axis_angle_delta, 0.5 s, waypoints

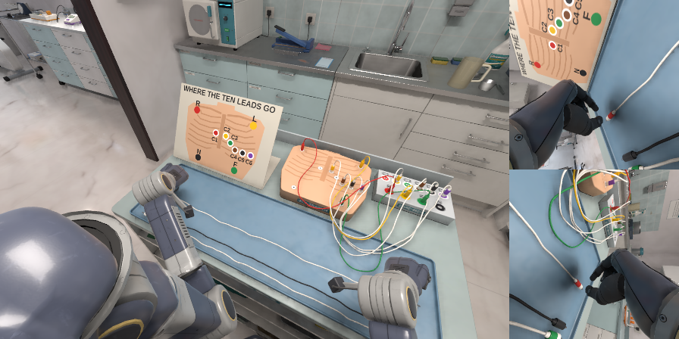R 399 -217 56, 3 -60 -80, 100 4 0, 3, tips 15 33 124, 16 60 125, 6 44 75, -10 40 66, -21 39 60. L 400 500 57, 1 60 -80, -100 2 1, 3, tips 15 -33 124, 16 -60 125, 6 -44 74, -10 -40 66, -21 -39 59. Base. Camera 105 37 618, 63 31 -71, 45 -90 0

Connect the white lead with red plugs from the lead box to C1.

right position: 0.1 -0.8 -4.4; rotation: -1.00 -0.04 -0.07 14.9; gripper: 0.4; thumb: 0.0 0.0 0.0; index: 0.0 0.0 0.0; middle: 0.0 0.0 -0.1; ring: 0.0 0.0 0.0; little: 0.0 0.0 0.0
left position: -0.1 0.8 -4.3; rotation: 1.00 -0.02 0.00 15.0; gripper: 0.3; thumb: 0.0 0.0 0.0; index: 0.0 -0.1 0.0; middle: 0.0 0.0 0.0; ring: 0.0 0.0 0.0; little: 0.0 0.0 0.0
base: 0.0 0.0 0.0
